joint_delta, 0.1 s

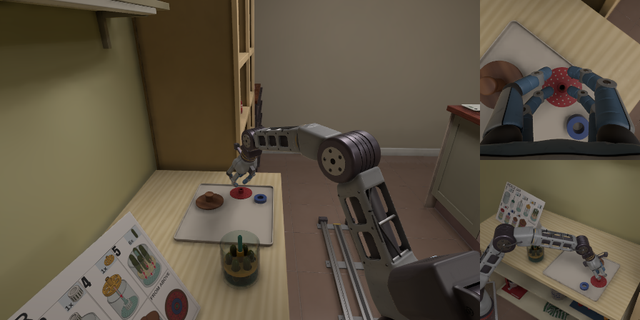R joints 10 27 80 0 43 90, 1032 -129 68, 49 -9 -87, -17 -99 1, 23, tips 18 -20 147, 18 19 147, -18 19 147, -18 -19 147. Torso joints 175. Base. Camera 271 539 626, 68 -60 -42, -67 -74 -3

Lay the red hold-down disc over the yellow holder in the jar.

R503507508502486496507t500496500i500504500m500504500r500495499
